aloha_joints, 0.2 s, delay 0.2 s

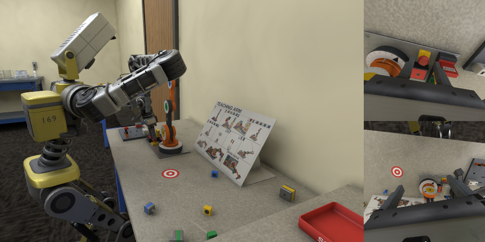R joints 123 38 -94 124 -60 89 -95, 303 -102 1015, 0 0 -100, 0 100 0, 110. L joints 70 18 -81 99 -117 90 -120, 435 6 806, 17 -6 -98, 31 95 -1, 48. Torso joints 330. Base. Camera -201 -947 1242, 64 71 -29, 74 -67 -1
[1.227, 0.319, -1.409, 1.726, -2.040, 1.571, -2.096, 0.44, 2.140, 0.655, -1.639, 2.155, -1.041, 1.560, -1.660, 1.00, 0.330, 0.000, 0.000, 0.000]

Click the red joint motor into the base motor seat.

[1.313, 0.490, -1.303, 2.040, -1.878, 1.725, -1.983, 0.44, 2.139, 0.656, -1.639, 2.156, -1.042, 1.560, -1.660, 1.00, 0.330, 0.000, 0.000, 0.000]
